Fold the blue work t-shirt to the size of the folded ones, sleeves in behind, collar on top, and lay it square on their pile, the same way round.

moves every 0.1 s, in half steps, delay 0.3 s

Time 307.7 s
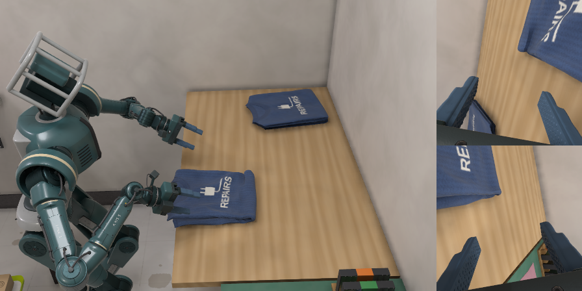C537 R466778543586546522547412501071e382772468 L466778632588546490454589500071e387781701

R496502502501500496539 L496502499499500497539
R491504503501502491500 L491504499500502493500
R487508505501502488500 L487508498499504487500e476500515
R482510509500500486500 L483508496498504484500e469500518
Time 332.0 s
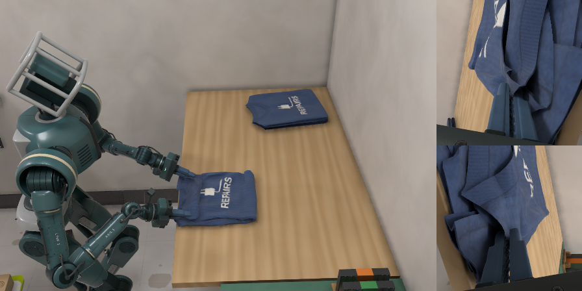C537 R459814564591536522537407500004e358809500 L460814620591536480463593500003e355809679

R481500499 L481504499e488498507
R481500499 L480504501e485498504
R481500499 L478504500e482498505
R483500500 L480504501e483498503
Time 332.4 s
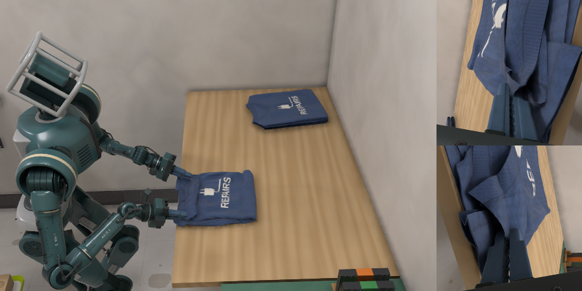C537 R455814565591536522537407500003e355809499 L457814619591536480463593500003e352809680

R486498500 L483502500e483498503
R488494499 L484498502e488498504
R491486499 L490488501500500500500e495498504
R493476500499500497500 L493478500499500497500e498498503
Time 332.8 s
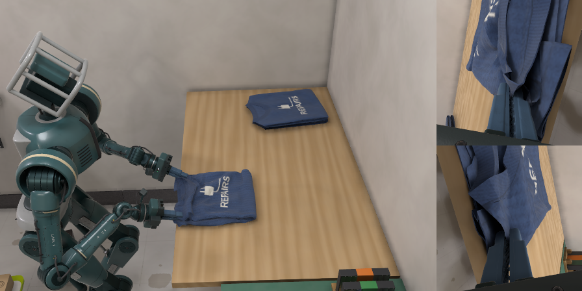C537 R451814564590537522538407500003e352809498 L453814619591537480463593500003e349809680

R494476501499500494500 L493476500499500494500e496498502
R493482500500500493500 L490482501500500493500e490500501
R486490500501500491500 L486488500500500493500e477498499
R478496500501502491500 L478494500499500490500e465498495
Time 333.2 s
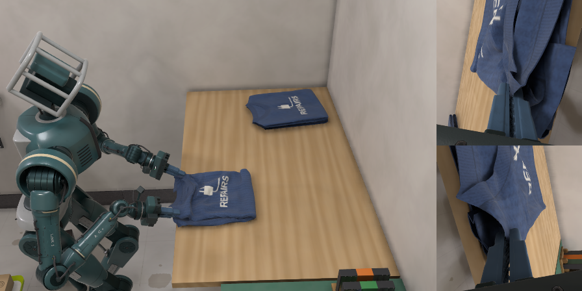C537 R449810564591535522536407500003e351809498 L451811620591535480464593500003e347808681

R474500499499502490500 L474498499501500488500e456496494
R476500500501500488500 L476500500501500488500e457496493
R481500499499500490500 L481502499499500490500e464496493
R486504500500500493500 L486504500500500493500
